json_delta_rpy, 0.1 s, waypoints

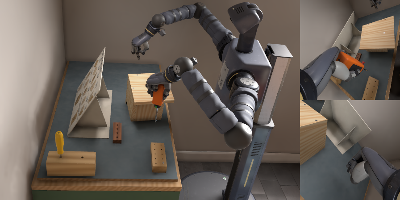R 539 -239 208, 0 0 -100, 90 43 0, 0, tips 21 44 80, 17 48 124, 7 43 74, -10 40 66, -22 39 59. L 432 276 303, 3 -7 -100, -80 60 -6, 34, tips 30 -21 124, 23 -73 126, 6 -67 124, -10 -43 56, -22 -42 51. Base. Camera 465 1508 1093, 0 -83 -55, -100 -5 8

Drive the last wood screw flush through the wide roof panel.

{"right": {"position": {"x": 0.0, "y": 0.1, "z": 0.2}, "rotation": {"roll": -0.1, "pitch": -0.2, "yaw": 0.3}, "thumb": {"thumb_x": -0.2, "thumb_y": 0.6, "thumb_z": -0.4}, "index": {"index_x": -0.1, "index_y": -0.2, "index_z": 0.2}, "middle": {"middle_x": 0.0, "middle_y": 0.0, "middle_z": -0.1}, "ring": {"ring_x": 0.0, "ring_y": 0.0, "ring_z": -0.1}, "little": {"little_x": 0.0, "little_y": 0.0, "little_z": -0.1}}, "left": {"position": {"x": -17.3, "y": 50.6, "z": -17.0}, "rotation": {"roll": -1.1, "pitch": -0.2, "yaw": 0.0}, "grip": 0.20, "thumb": {"thumb_x": -2.4, "thumb_y": -34.1, "thumb_z": -11.6}, "index": {"index_x": -0.8, "index_y": 18.6, "index_z": -5.0}, "middle": {"middle_x": -0.6, "middle_y": 12.2, "middle_z": -5.1}, "ring": {"ring_x": -0.3, "ring_y": 0.6, "ring_z": -0.3}, "little": {"little_x": 0.4, "little_y": 0.0, "little_z": -0.1}}}
